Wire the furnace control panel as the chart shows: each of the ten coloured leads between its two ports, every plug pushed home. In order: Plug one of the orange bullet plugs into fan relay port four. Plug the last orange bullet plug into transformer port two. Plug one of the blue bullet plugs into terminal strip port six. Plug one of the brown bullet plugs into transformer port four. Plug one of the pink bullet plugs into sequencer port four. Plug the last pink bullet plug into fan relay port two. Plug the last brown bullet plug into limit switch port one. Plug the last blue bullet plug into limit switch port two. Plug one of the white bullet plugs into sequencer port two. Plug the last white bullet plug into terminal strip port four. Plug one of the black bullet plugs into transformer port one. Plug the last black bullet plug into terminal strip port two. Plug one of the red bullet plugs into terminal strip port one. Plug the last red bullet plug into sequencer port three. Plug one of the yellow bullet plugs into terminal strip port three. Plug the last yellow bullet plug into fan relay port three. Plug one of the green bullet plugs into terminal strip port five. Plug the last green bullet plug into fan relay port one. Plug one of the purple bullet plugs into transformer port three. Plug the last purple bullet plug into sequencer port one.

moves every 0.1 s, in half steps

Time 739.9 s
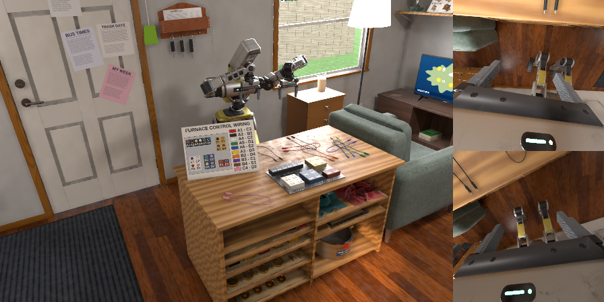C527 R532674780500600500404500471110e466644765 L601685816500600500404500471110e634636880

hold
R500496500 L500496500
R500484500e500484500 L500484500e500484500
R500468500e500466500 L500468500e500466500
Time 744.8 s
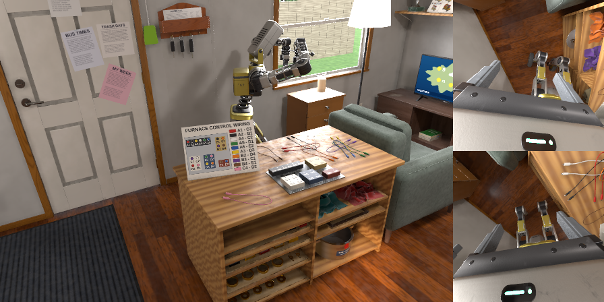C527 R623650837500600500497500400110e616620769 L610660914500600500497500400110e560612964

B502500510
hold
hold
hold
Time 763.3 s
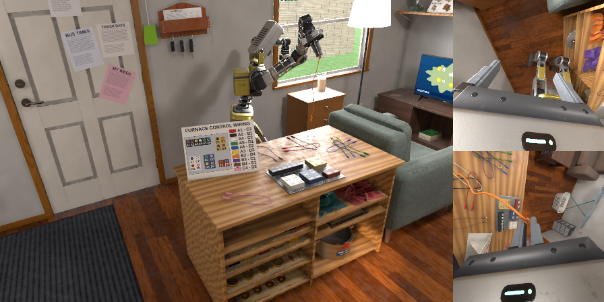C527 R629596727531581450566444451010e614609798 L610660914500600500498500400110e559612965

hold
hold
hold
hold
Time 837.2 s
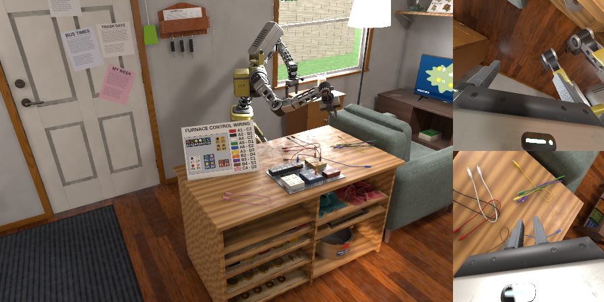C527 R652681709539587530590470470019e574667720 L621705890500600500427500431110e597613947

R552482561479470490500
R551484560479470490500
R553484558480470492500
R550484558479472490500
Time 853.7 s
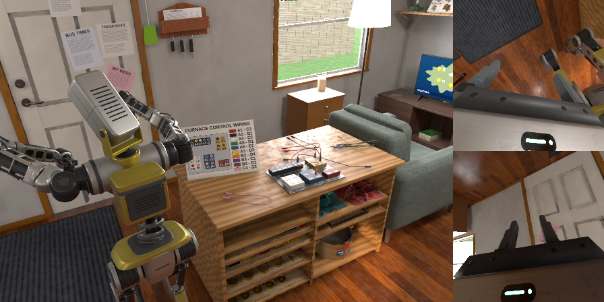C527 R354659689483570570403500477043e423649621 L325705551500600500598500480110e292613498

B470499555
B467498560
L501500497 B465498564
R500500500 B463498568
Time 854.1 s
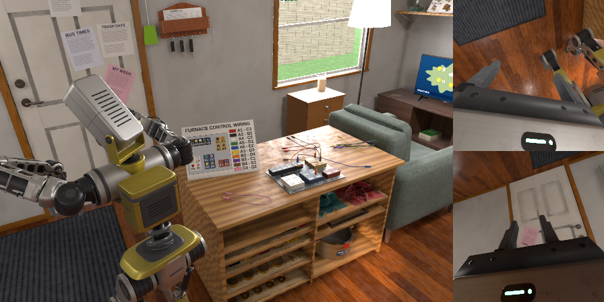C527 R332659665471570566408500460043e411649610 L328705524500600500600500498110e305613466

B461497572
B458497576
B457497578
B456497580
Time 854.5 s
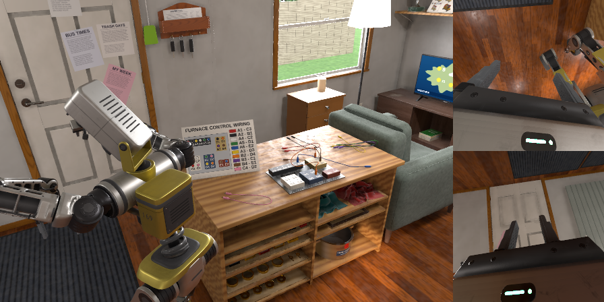C527 R310659630457570558420500440043e400649594 L338705491500600500598500520110e329613430

B455496582
R500500500 B454496584
B454496585
B454497586
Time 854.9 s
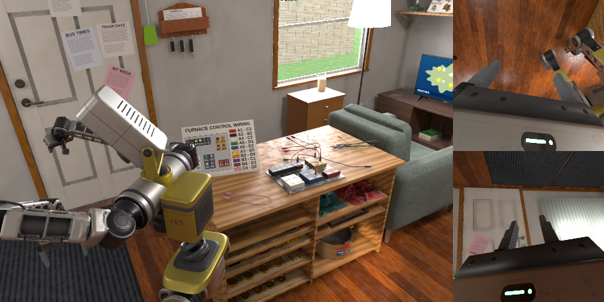C527 R298659592446570547435500424043e392649574 L355705463500600500591500541110e364613397

R500500500 B453497586
B453497585
B454496583
B456496582
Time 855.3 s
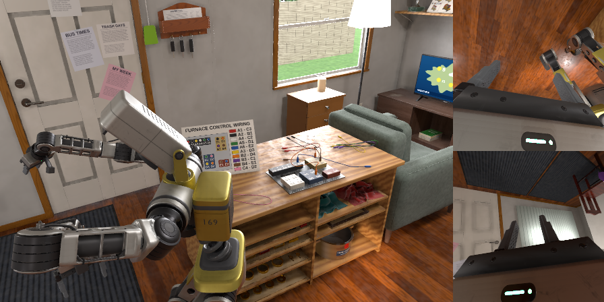C527 R294659539435570530459500409043e390649552 L386705432500600500576500565110e408613374

B457497580
B458497577
B459497574
B461497571
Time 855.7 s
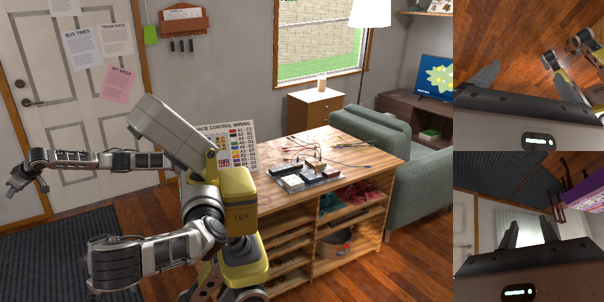C527 R302659497430570513482500402043e393649532 L417705415500600500558500581110e452613363

R499500503 B463498568
B466498563
B468499558
B471499553
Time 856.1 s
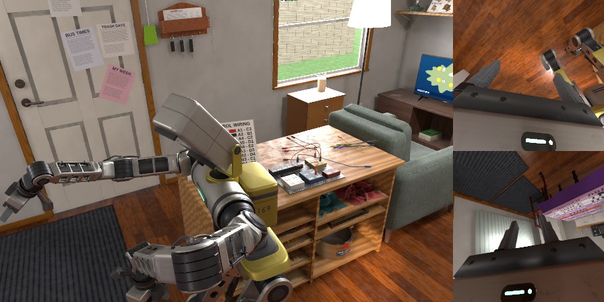C527 R316659465428570500501500400043e398649517 L445705406500600500541500591110e489613362

B474499549
R499502503 B477499543
L498500501 B479499537
B483499531
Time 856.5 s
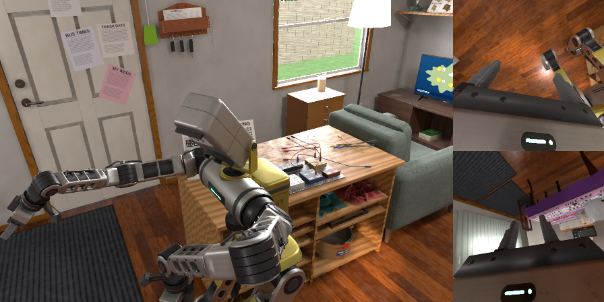C527 R329659445429570490514500401043e404649507 L464705403500600500529500596110e514613366

B487500525
L497500499 B490500518
R498500501 L497500499 B493500511
B497500505
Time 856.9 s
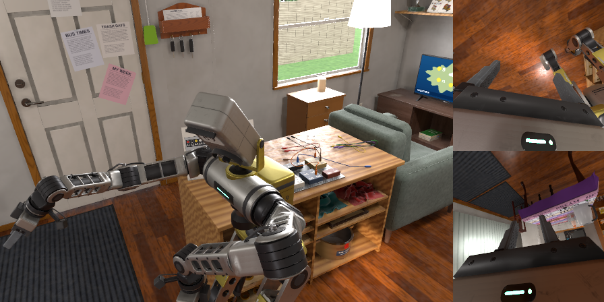C527 R336659437430570486520500402043e407649503 L473705403500600500524500597110e524613368

hold
hold
hold
hold
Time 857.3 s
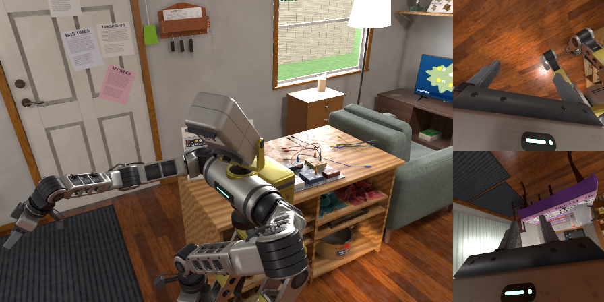C527 R336659437430570486520500402043e407649503 L473705403500600500523500597110e525613368

B500500497
B500500484
B500500468
R498500504 L498500501 B500500458
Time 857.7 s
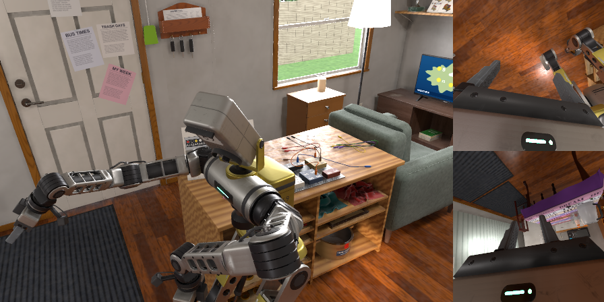C527 R334659445429570489516500401043e408649508 L469705405500600500528500596110e519613368

B500500461
B500500475
B498500492
R502500496 L502500499 B494500500
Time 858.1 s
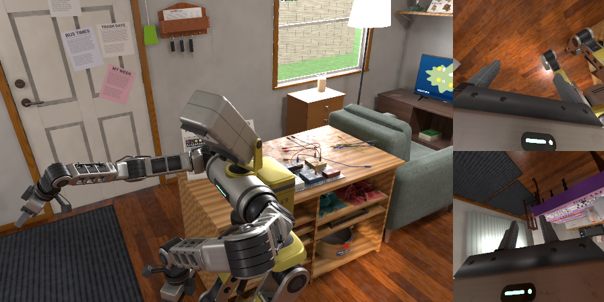C527 R331659461428570494508500400043e410649517 L463705409500600500535500594110e510613369

B488500501
B481500500
B474500500
B467500500
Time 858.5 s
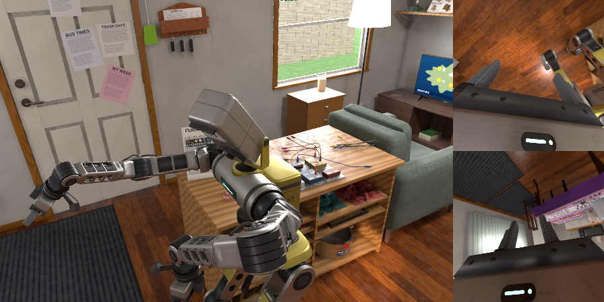C527 R338659463429570495508500400043e417649520 L470705412500600500535500594110e517613372

B461500500
B456500499
B451500499
B447500499
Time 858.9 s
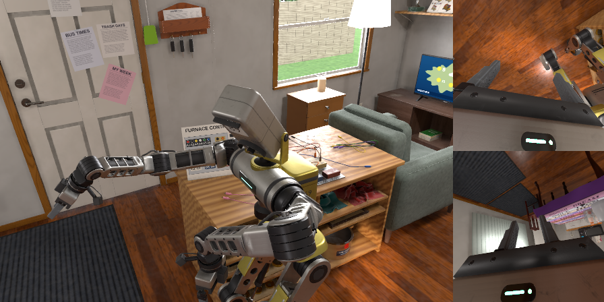C527 R355659472428570495508500400043e434649528 L487705420500600500535500594110e533613380

B442500499
B438500499
B435500499
B432500500
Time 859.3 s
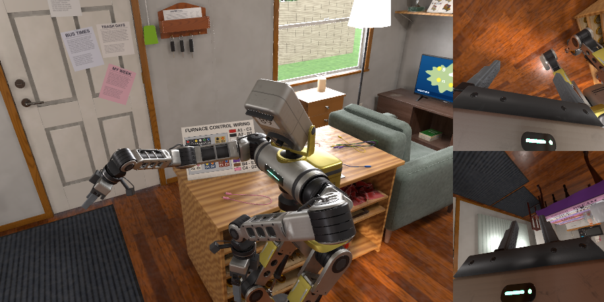C527 R379659483428570495507500400043e458649540 L511705432500600500536500593110e557613391

B430500500
B428500499
B427500499
B426500499
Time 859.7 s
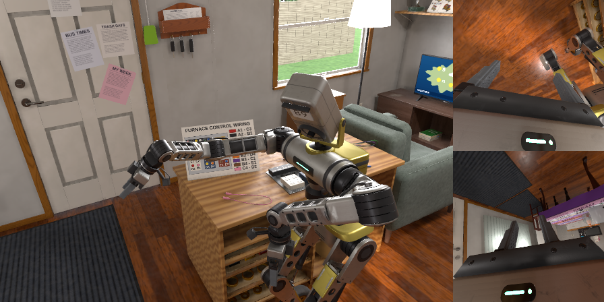C527 R403659495428570495507500400043e486649553 L535705443500600500536500593110e585613404

B427500499
B428500499
B430500499
B432500499
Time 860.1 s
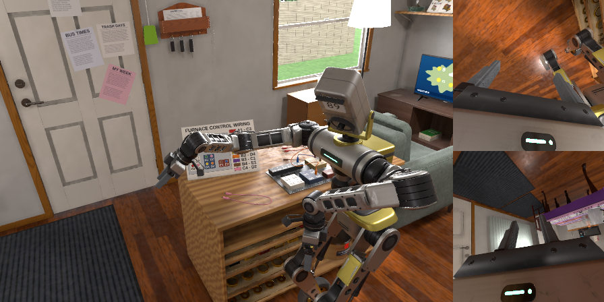C527 R436659510428570495507500400043e514649567 L567705458500600500536500593110e613613417

B434500499
B437500499
B441500499
B445500500
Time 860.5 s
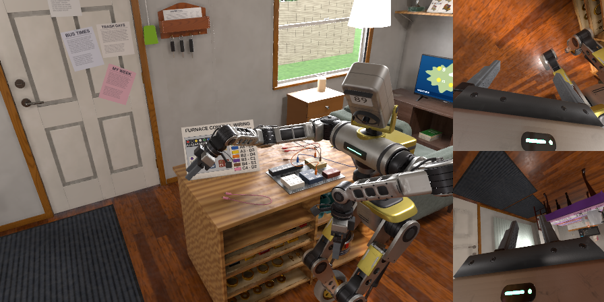C527 R458659521428570495507500400043e540649578 L589705469500600500536500593110e638613429

B450500500
B455500499
B461500499
B467500500
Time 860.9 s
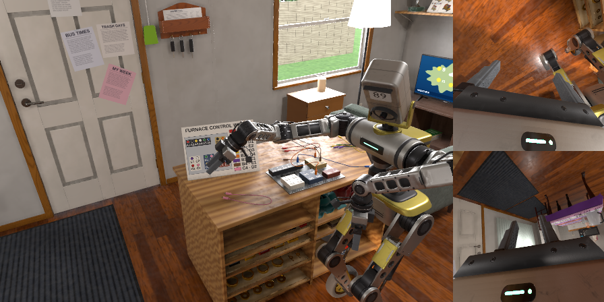C527 R479659531428570495506500400043e558649587 L610705478500600500536500593110e656613437

B473500500
B479500500
B486500500
B493500500
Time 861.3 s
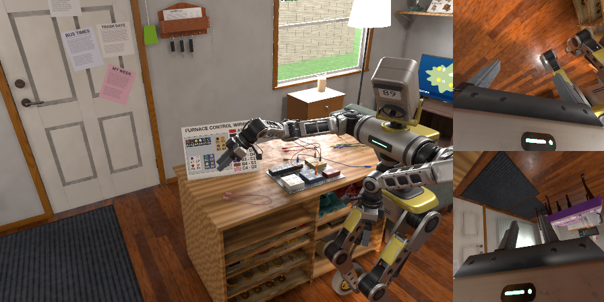C527 R488659535428570495507500400043e566649591 L619705482500600500536500593110e665613441

B498500496
B500500484
B500500468
R499500506 B500500453
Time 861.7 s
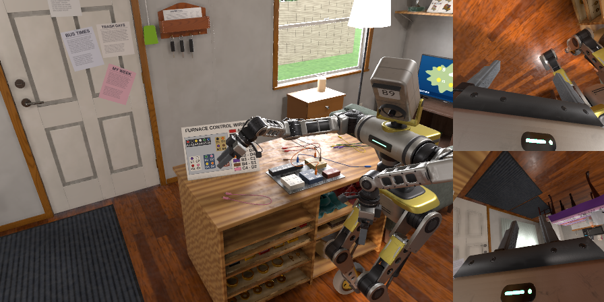C527 R487659544428570499502500400043e568649596 L615705485500600500541500591110e659613442

L498500501 B500500441
L498500501 B500500434
B500500431
R501500502 B499500433
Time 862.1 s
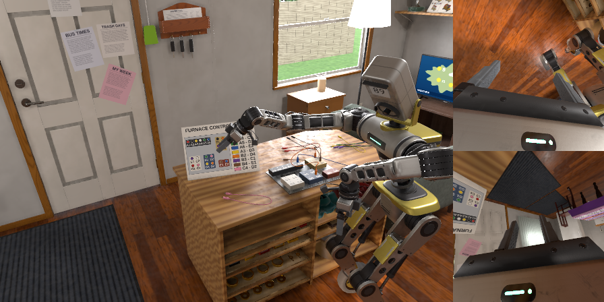C527 R487659580429570512483500401043e577649616 L602705498500600500557500582110e637613447

B499500439
B500500449
B500500462
R498500497 B500500479
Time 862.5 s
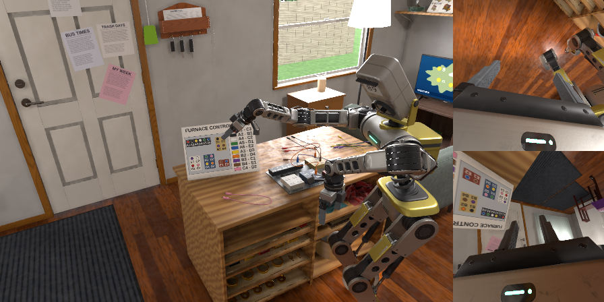C527 R493659610432570523468500405043e587649631 L593705510500600500570500572110e620613454

R499498496
R498498494 L501500497
hold
hold
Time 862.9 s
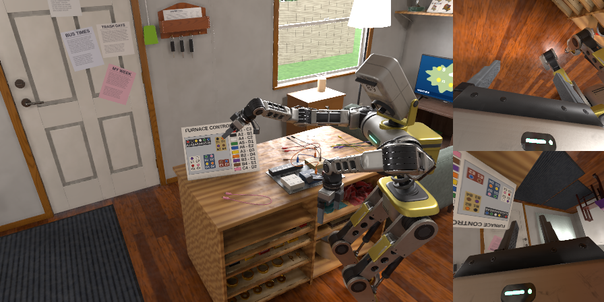C527 R493659611432570524467500406043e588649631 L593705510500600500570500571110e619613454

hold
R498536494501498502514 Le494492502
R497574485501498504500
R495598482502498506500
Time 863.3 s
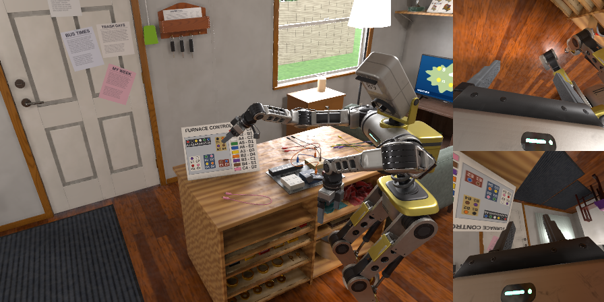C527 R493666609431569524467500405057e589653632 L593705511500600500570500571110e618612455

R495602482503498508500
R495600482503498508500
R495600482502498506500
R496602479502496506500
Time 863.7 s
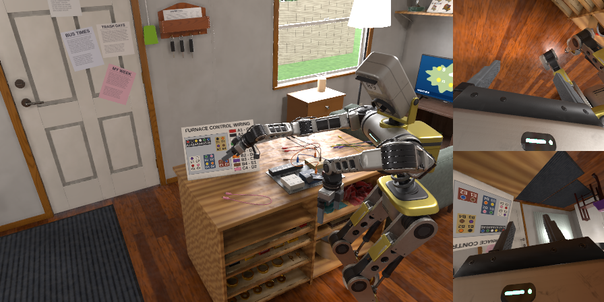C527 R492688605427564524469500405057e591665632 L593705511500600500570500571110e618612455

R496602479502496506500
R495602482502498506500
R496600483502498506500
R498600487503496508500
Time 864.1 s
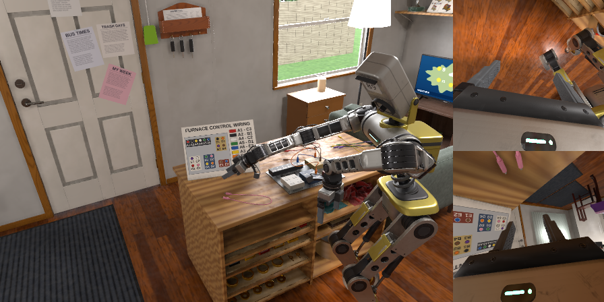C527 R491711601424561523471500404057e593675627 L593705511500600500570500571110e618612455

R498596489502496506500
R498578494501498504500
R501556497
R502536499501500502500
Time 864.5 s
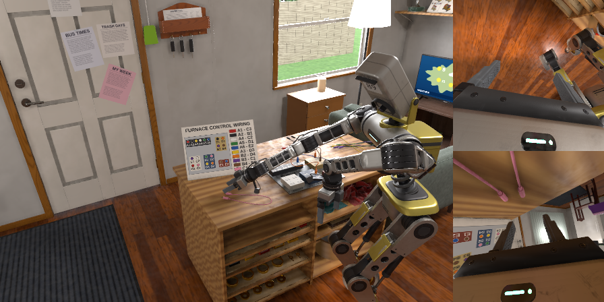C527 R491728600422558523472500404057e595681622 L593705511500600500570500571110e618612455

R500522500
R500512500
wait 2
R500500500
hold
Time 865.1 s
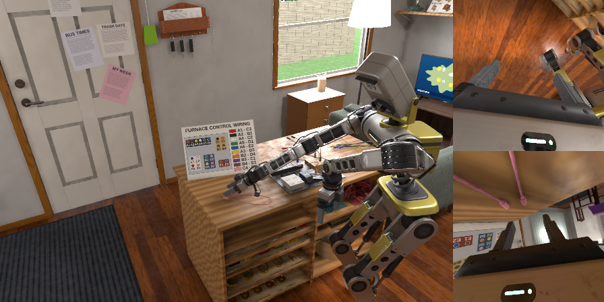C527 R491731600421557523472500404057e596682620 L593705511500600500570500571110e618612455

hold
R497518502500490500473
R496536505500480500500
R496544508500480500500
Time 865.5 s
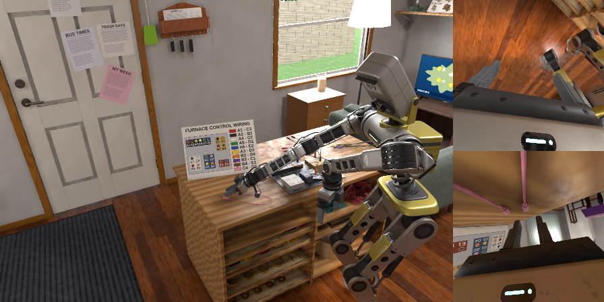C527 R490736601420557516481500402030e596683621 L593705511500600500570500571110e618612455

R495538503500482500500
R497530499500488500500
R500520500
R500512500500498500500
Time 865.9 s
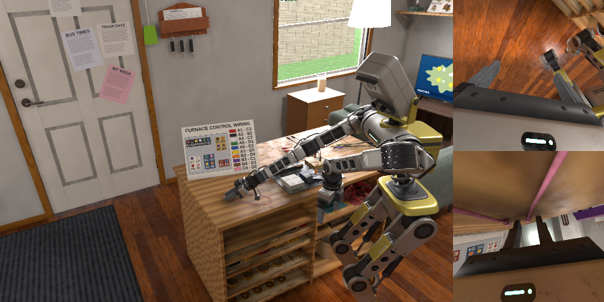C527 R489742601419557510488500401030e597684620 L593705511500600500570500571110e618612455

hold
R500502500
hold
R500500500500500500469
hold
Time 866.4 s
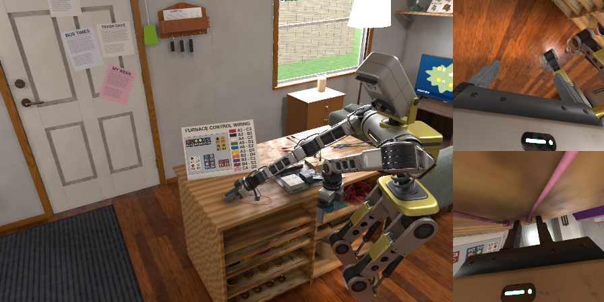C527 R489742601419557510488500401019e597684619 L593705511500600500570500571110e618612455

hold
hold
hold
hold
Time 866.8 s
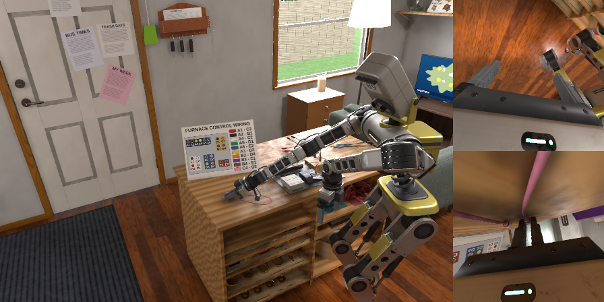C527 R489742601419557510488500401011e597684619 L593705511500600500570500571110e618612455

R501470502499504496500
R501438502498508489500
R504414502495514482500
R507404503494518473500
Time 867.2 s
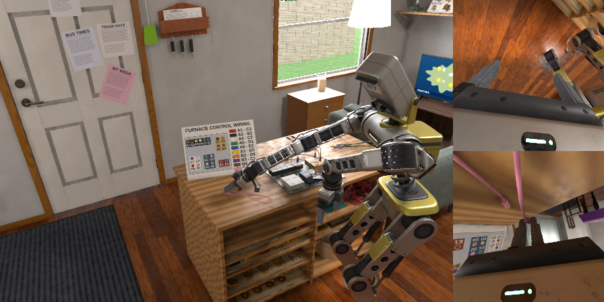C527 R490731601424563513482500402011e595680624 L593705511500600500570500571110e618612455

R510398501493520468500
R513396501491520468500
R518398502491520468500
R525400505489520469500
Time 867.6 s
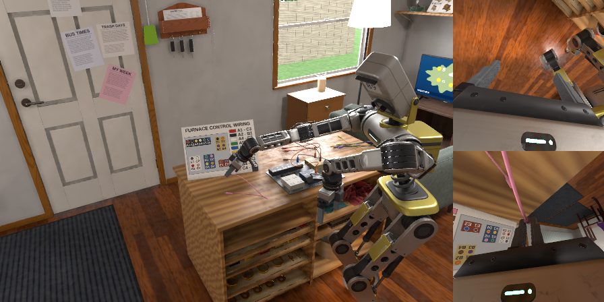C527 R493706602445582519467500406011e590666622 L593705511500600500570500571110e618612455

R540410510487522470500
R558424515487522470500
R578450520487522470500
R592474523486522471500
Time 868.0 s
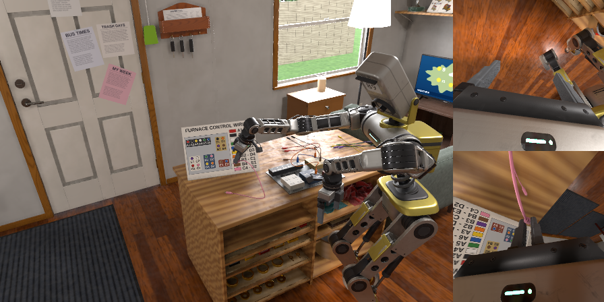C527 R507692605467593518452500412011e588658625 L593705510500600500570500571110e618612455

R599492526484522472500
R601500526483522471500
R601502526481522472500e524518566
R600502528480522473500e529504577
